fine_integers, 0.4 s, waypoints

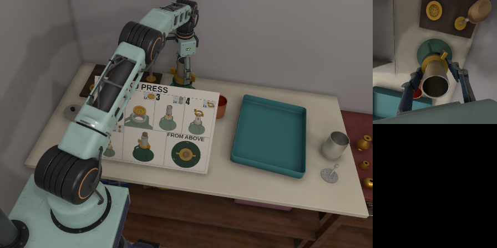R 690 -175 139, 2 -2 -100, 90 44 0, 75. Base. Camera -319 -268 964, 67 4 -75, 13 -99 6
68979,-17468,13892,16554,26398,-162,7534,0,0,0

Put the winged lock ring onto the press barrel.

69005,-17667,14092,26582,16439,-529,6429,-63,-6,-2
